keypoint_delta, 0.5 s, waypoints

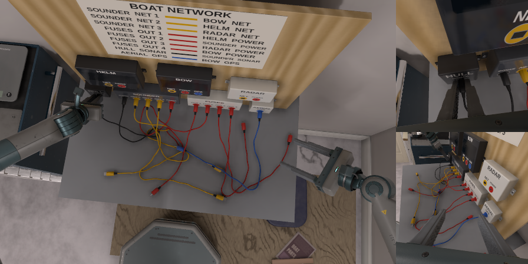R 294 1008 148, -68 59 45, 55 0 84, 74. L -376 1176 382, 7 82 57, 99 0 -12, 15. Base. Camera 1271, 0 98 21, 100 0 0

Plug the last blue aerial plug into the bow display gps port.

R492504501501500500501500500 L500494495515498499487499502 B500500500
